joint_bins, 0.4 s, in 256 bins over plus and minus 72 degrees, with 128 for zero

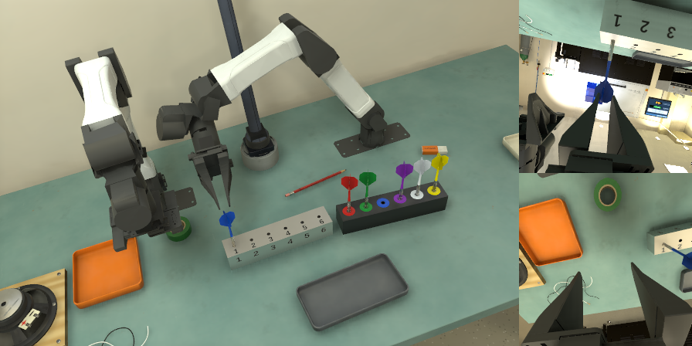R joints 2 -5 99 86 89 3, 263 -290 166, 0 1 -100, 2 100 1, 75. L joints 84 32 75 52 158 68, 247 -143 144, 94 -4 -35, 4 100 0, 19. Camera 914 -173 869, -70 12 -70, 30 95 -13

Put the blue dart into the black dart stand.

128 128 128 128 128 128 255 126 128 128 122 128 122 63
